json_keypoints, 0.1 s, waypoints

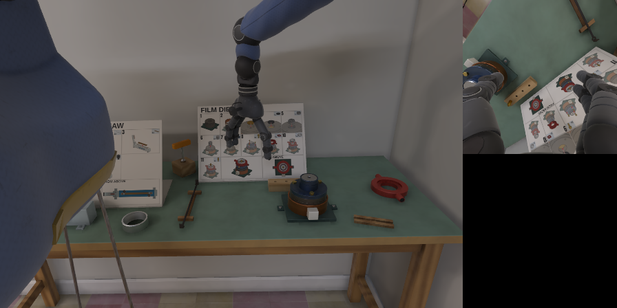R 702 -334 1008, 0 0 -100, 62 79 0, 140, tips 0 -82 176, 15 80 178, -15 80 178. Base. Camera -254 -434 1410, 90 15 -41, 15 -99 -4
{"arm": {"points": [701.6, -334.7, 1127.6, 652.2, -397.1, 1007.4, 750.8, -271.6, 1007.7], "thumb": [0.0, -82.1, 176.4], "index": [15.2, 80.2, 178.0], "middle": [-15.2, 79.8, 177.9]}, "base": [0.0, 0.0, 0.000]}

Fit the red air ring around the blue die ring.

{"arm": {"points": [719.5, -452.7, 1127.6, 667.3, -513.5, 1007.8, 771.4, -392.5, 1007.3], "thumb": [0.0, -82.1, 176.7], "index": [15.2, 80.6, 177.7], "middle": [-15.2, 80.0, 178.6]}}
